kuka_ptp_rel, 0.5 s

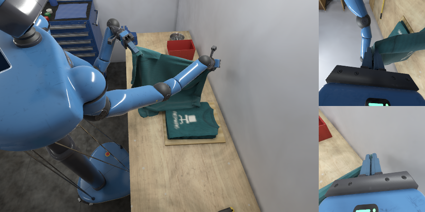R joints 3 57 44 6 -46 145, 905 -236 1199, 82 3 -57, 31 -87 39, 6. L joints 9 27 118 88 -109 42, 482 66 1335, -1 -96 -29, 20 29 -94, 8. Torso joints 804. Base. Camera -10 -640 1991, 41 41 -81, 74 -68 3

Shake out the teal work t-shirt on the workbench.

R: GRIP(6.0)
L: GRIP(6.7)
